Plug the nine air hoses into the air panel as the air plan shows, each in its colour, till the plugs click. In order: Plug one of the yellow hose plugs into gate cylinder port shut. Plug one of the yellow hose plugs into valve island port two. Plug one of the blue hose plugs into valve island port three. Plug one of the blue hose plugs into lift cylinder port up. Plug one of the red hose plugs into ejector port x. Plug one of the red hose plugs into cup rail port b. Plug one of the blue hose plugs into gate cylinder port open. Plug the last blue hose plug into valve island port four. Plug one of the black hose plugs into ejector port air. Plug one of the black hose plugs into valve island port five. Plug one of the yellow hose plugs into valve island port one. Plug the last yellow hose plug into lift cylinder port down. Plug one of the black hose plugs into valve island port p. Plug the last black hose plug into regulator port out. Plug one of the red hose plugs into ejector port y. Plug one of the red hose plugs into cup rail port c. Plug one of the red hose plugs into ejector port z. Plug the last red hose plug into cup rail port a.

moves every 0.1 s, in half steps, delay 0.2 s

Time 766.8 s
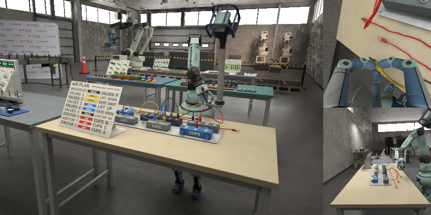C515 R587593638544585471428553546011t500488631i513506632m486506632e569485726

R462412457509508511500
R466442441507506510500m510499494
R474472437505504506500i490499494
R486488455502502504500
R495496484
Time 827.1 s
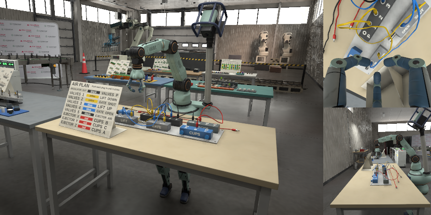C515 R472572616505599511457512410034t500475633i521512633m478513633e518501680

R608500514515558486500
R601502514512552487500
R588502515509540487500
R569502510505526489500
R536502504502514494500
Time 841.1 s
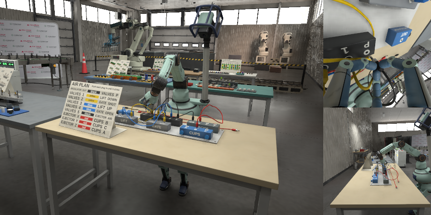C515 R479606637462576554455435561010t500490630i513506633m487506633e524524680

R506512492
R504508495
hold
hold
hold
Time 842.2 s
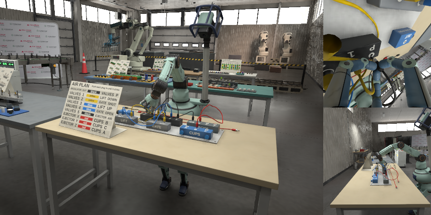C515 R480609636463572558454431557009t500490630i513506632m487506633e523530676

R495504506513500499500
R496504502507500500500
R499506502
R500504500502500501500
R500504500
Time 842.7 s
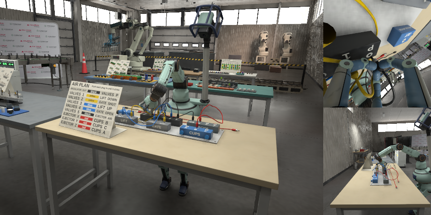C515 R478610637463567565453427549009t500490630i512506632m487506633e522534674

R500500500
hold
hold
hold
hold
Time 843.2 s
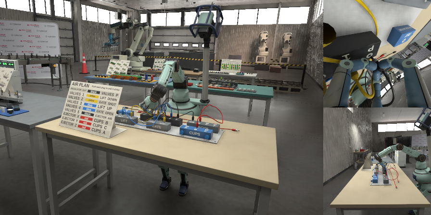C515 R478610637463566565453426549009t500491630i513506632m487506633e523534674

hold
R500496500
R500492500
R502492497
R506496492
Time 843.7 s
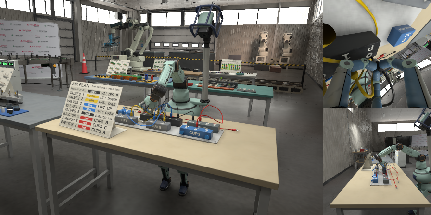C515 R478609637463566565453426549009t500491630i513506632m487506633e523534674

R509500491
R507500493
hold
hold
hold
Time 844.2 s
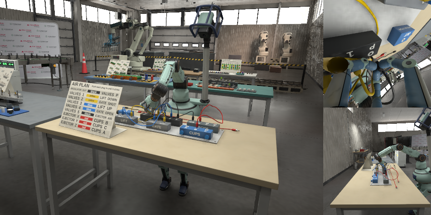C515 R480609636463566565453426549009t500491630i513506633m487506633e523535673

R499502502498498499500
R498504503492496497500
R496502505489496495500
R495502506489494495500
R495504504492496497500
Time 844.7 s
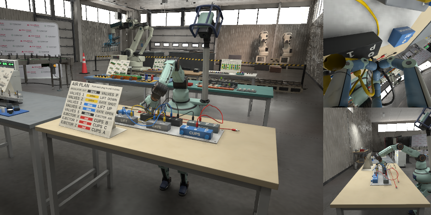C515 R479609636463570561450430551009t500491630i513506633m487506633e523531675

R498504503497498498500
R500504500i491497495
R500504500
R500500500
hold
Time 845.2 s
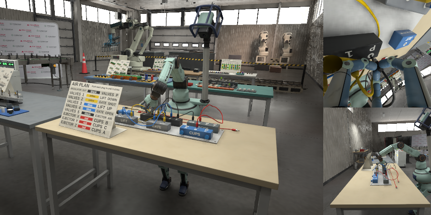C515 R479610637463573558448432552009t500491630i513506633m487506633e523529677

hold
hold
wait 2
R500496500
R500492500
R502492497
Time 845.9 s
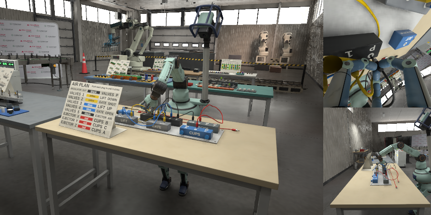C515 R479610637463573558448432552009t500491630i513505633m487505633e523528677

R505498494
R506502492
R506502492
R504500495
hold
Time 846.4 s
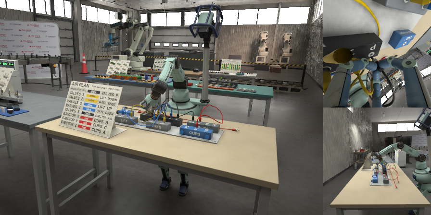C515 R480609636463573558448432552009t500491630i513505633m487506633e524529677

hold
R499500502497498500500
R498502503493496503500
R498502506491496506500
R496502505491496506500
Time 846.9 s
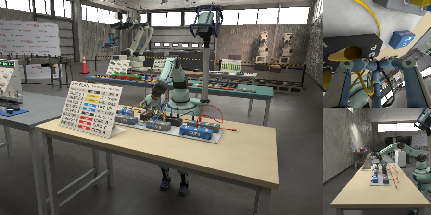C515 R480609636462574555448433553009t500491630i513505633m487506633e524527678

R498502503492496504500
R499506502
hold
R498504499
R498506499
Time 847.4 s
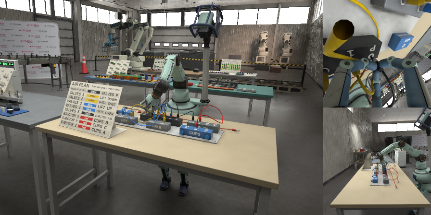C515 R479610636458576550448434555009t500491630i513505633m487505633e525524680

R500506500
R500500500
hold
hold
hold
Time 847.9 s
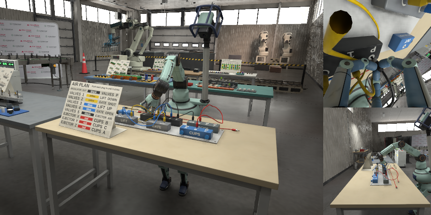C515 R479611636458576550448435555009t500491630i513505633m487505633e525524680

hold
hold
hold
hold
hold
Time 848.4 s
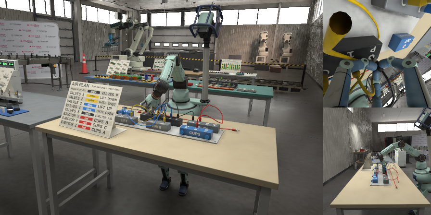C515 R479611636458576550448435555009t500491630i513505633m487505633e525524680

hold
R503502500
hold
R500506500
R500508500
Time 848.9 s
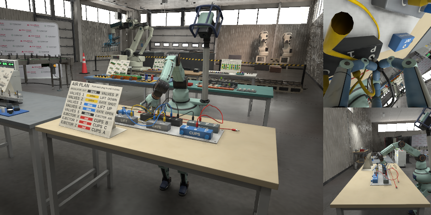C515 R479611636458576550448435555009t500491630i513506633m487505633e525524680

R500508500t500501500
R500510500
R500512500t500501500
R500512500
R498512499
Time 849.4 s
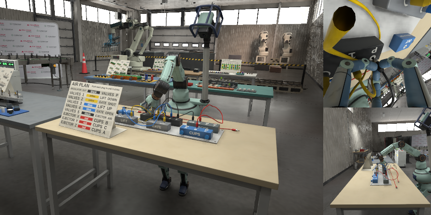C515 R479612636458576550448435555008t500492629i513506633m487506633e525524679

R497512500
hold
R499508502
hold
hold
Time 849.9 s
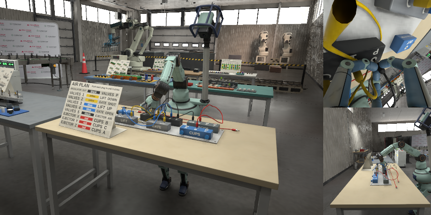C515 R479613636458576550448435555008t500493629i513506633m486506633e525525679

R500496500
R500488500
R500482500
R500480500
hold
hold
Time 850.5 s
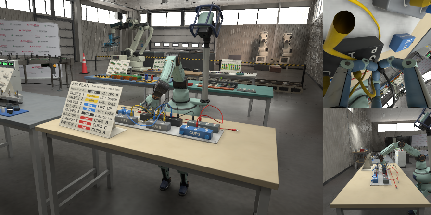C515 R479610636458576550448435555008t500492629i513505633m487505633e525524680

R501500498
hold
R500500500
hold
hold
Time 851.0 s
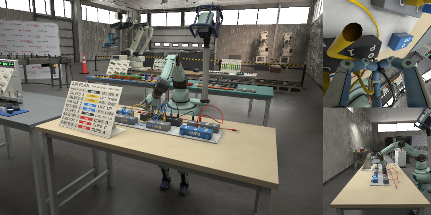C515 R479609636458576550448435555008t500492629i513505633m487505633e525523680

R502500497501500498500
R506502495
R507502493502498497500
R507502493504498498500
hold
hold
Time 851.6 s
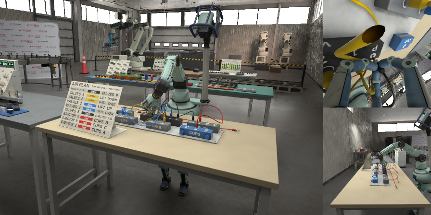C515 R481610635459575551447435553008t500492629i513505633m487505633e525525679

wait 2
R497502500500498500500
R495504504
R493504507501498498500
R493504507501498498500
R496506505
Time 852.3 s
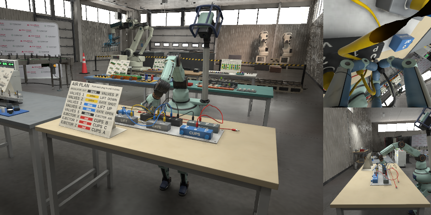C515 R480610635458575551446434553008t500492629i513505633m487505633e525525679

hold
R501504498
R501506498
R500506500
R500506500i490496494m511497494
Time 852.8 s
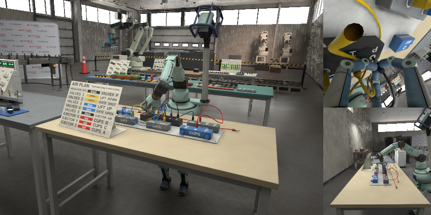C515 R479611636458575551445434552008t500492629i513505633m487505633e525525679

R500500500
hold
Rt500501500
hold
hold
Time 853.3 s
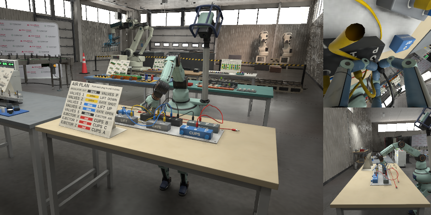C515 R479612636458575551445434552008t500492629i513505634m487505634e525525679

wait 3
R499502502
R499504502
R499506502
R500508500
R500510500
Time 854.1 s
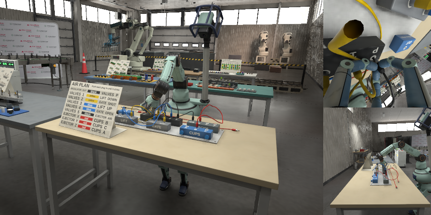C515 R479612636458575551445434552008t500492629i513506634m487505634e525525679

R500512500
R500512500
R498514499
R497514500t500500501m511496493
R498500499
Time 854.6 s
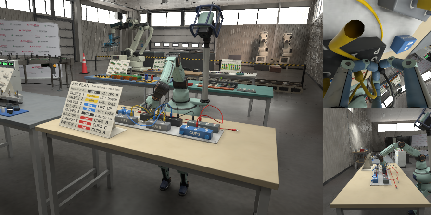C515 R480613636458575551445435552007t500494628i513506634m487505634e525526679

hold
Ri489495493
R499502502
hold
hold
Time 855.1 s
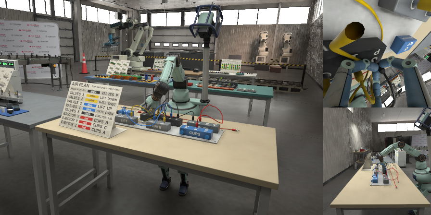C515 R479613636459576551445435552007t500494628i513506634m487505634e524525679

R500500500500500500500
hold
hold
hold
Rt500500501
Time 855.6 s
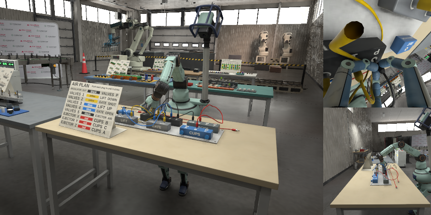C515 R479613636459576550445435552007t500494628i513505634m487504634e524525679

Rt500498502i491497494m509498494
R499502502t500492503i498501496m503502496
Rt500487504i503504498m497505498
Rt500486505i505505499m495506499
Rt500486504i505505499m495506500
Rt500486504i503503500m496504500
Rt500486504i501501500m497503500
Rt500486505m499500500
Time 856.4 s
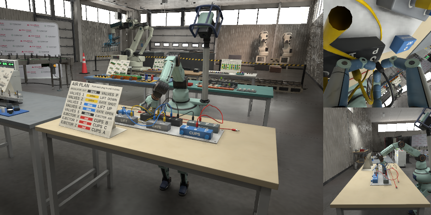C515 R479612636459576550445435553020t500486629i517510632m483510632e524525679

Rt500486506m501499501
R504508498t500486506
R502508497492500494500t500486506m501499500
R501506498477500481500t500486506
R498504503467500474500t500487506
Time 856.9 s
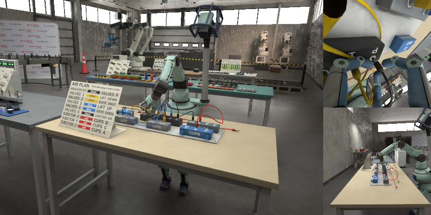C515 R479612636460577549444437553024t500482630i518511632m482511633e524523681

R496500505466500473500
R496498505464500471500
R496496505462500470500t500504498i499499499m501499499
R495494506463500469500t500511495i496497498m504498498
R494492505463500469500t500514493i494496496m507496496
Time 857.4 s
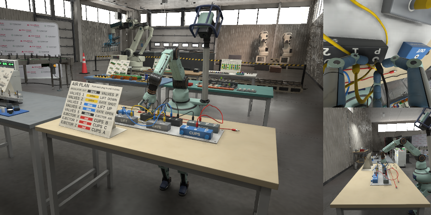C515 R479612636482596522432471568033t500468637i518511632m482510632e520510694

R495494504474500478500t500510495i494496496
R497496500489500492500t500501501i503502502m497502502
Rm494503503
R500500500i506504504m494504504
Ri502502502m497502502
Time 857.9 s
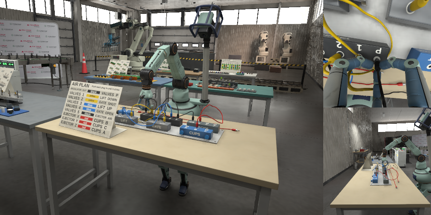C515 R479611636500600500430500571019t500481631i514508630m486508631e517505701

Ri501500500m499500500
hold
Rt500506499i495497499m505497499
Rt500506500
Rt500505500
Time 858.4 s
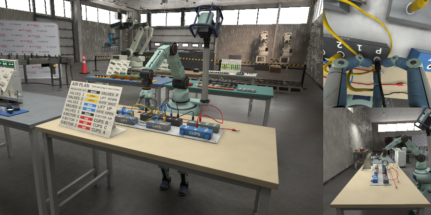C515 R479611637500600500430500571026t500479633i518510633m482510633e517505701

Rt500504500i496498500m504498500
Rt500504500i496498500m504498500
Rt500504500i496498500m501500500
Rt500504500i501500500m499500500
Rt500501499i498499499m503498499
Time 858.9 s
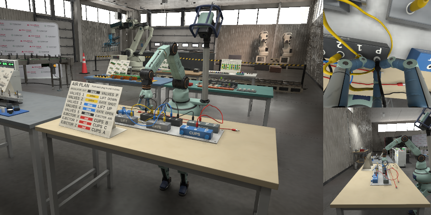C515 R479611637500600500430500571012t500487633i512507633m487507633e517505701

Rt500506495i490494493m511494493
Rt500510492i485491488m516491488
Ri485492489
Ri485492489m515492489
R500500500t500510493
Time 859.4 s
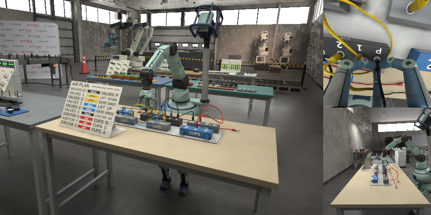C515 R479611637500600500430500571009t500489632i512506632m488506632e517505701

R500506500i484491488m516491488
R500510500t500511492
R502514501t500512491i483490486m517490486
R502518501t500513490i481490484m519489484
R500520500i481489484
